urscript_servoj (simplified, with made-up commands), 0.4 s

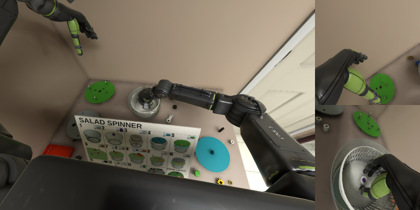R joints 65 8 -89 83 54 -48 19, 458 136 47, 0 1 -100, 48 88 2, 33, tips 15 21 124, 24 69 125, 6 69 125, -9 40 64, -21 39 58. L joints 86 67 -55 103 74 -89 32, 502 354 365, 1 0 -100, -100 0 -1, 96, tips 15 12 123, 21 -106 124, 4 -106 125, -13 -107 122, -28 -104 102. Torso joints 452. Base. Head 9 56. Camera 94 13 609, 55 8 -83, 15 -99 0
right: servoj([1.1343, 0.1438, -1.5468, 1.4455, 0.9488, -0.8393, 0.3245])
right: rq_move(168)
right: set_thumb([0.015, 0.021, 0.124])
right: set_index([0.024, 0.069, 0.125])
right: set_middle([0.006, 0.069, 0.125])
right: set_ring([-0.009, 0.040, 0.064])
right: set_little([-0.021, 0.039, 0.058])
left: servoj([1.4942, 1.1627, -0.9612, 1.8011, 1.2902, -1.5589, 0.5557])
left: rq_move(0)
left: set_thumb([0.015, 0.012, 0.123])
left: set_index([0.021, -0.106, 0.124])
left: set_middle([0.004, -0.106, 0.125])
left: set_ring([-0.013, -0.107, 0.122])
left: set_little([-0.028, -0.104, 0.102])
set_torso([0.452])
set_base([0.000, 0.000, 0.0000])
set_head([0.1498, 0.9781])

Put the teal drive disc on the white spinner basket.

right: servoj([1.2129, 0.1638, -1.4929, 1.5324, 1.0092, -0.9377, 0.3431])
right: rq_move(176)
right: set_thumb([0.015, 0.024, 0.124])
right: set_index([0.023, 0.069, 0.126])
right: set_ring([-0.010, 0.040, 0.066])
right: set_little([-0.021, 0.039, 0.059])
set_base([0.000, 0.000, 0.0001])
